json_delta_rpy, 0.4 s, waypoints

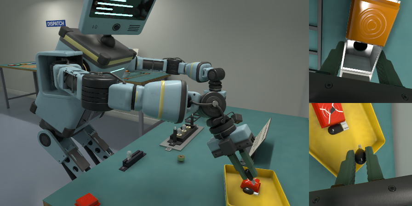R 757 -417 92, 55 -14 -82, 80 -20 57, 18. L 639 243 44, 1 0 -100, 97 -25 1, 50. Base. Camera 668 -997 442, -28 92 -28, 96 29 0

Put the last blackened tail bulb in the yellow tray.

{"right": {"position": {"x": 11.0, "y": -1.9, "z": -20.0}, "rotation": {"roll": -0.1, "pitch": 0.5, "yaw": 0.0}, "grip": 0.11}, "left": {"position": {"x": 0.5, "y": -0.4, "z": -0.8}, "rotation": {"roll": -0.1, "pitch": 0.1, "yaw": 0.4}, "grip": 0.43}, "base": {"forward": 0.0, "left": -0.1, "turn_left": 0.0}}
